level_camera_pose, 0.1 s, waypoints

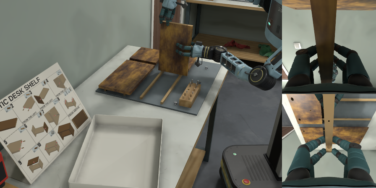R 132 556 1659, -17 98 7, -38 0 -92, 12, tips 19 -14 130, 19 14 130, -19 14 130, -19 -14 130. L 206 685 1624, -92 -1 39, -39 0 -92, 8, tips 18 9 130, 19 -16 130, -19 -16 130, -19 9 130. Base. Camera 869, 0 52 86, 100 -1 0
R533639665483598507462500408012t500500500i500500500m500500500r500500500 L551671656408499539461500408008t500500500i500500500m500500500r500500500 B500500500

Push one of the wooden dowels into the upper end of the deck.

R535631660483598508462500408006t500502500i500497499m500497499r500504499 L551672656408500539461499408000t500470480i500548454m500547460r500458465 B499500500
